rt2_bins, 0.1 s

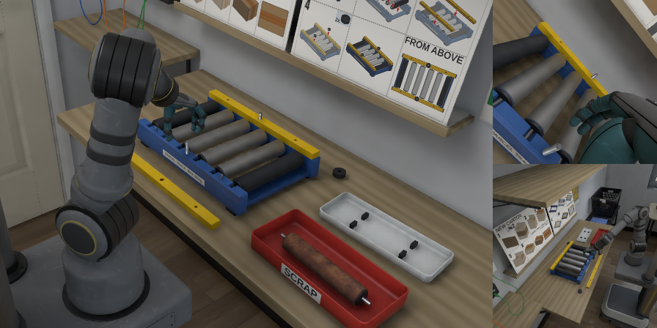R 384 207 120, 0 -1 -100, 100 -3 0, 55, tips 13 5 104, 18 73 105, 3 73 105. Base. Camera -259 -650 766, 58 59 -56, 74 -68 5

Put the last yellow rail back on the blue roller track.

0 115 128 122 129 128 128 81 128 128 128 128 128 128 128 128 128 128 128 128
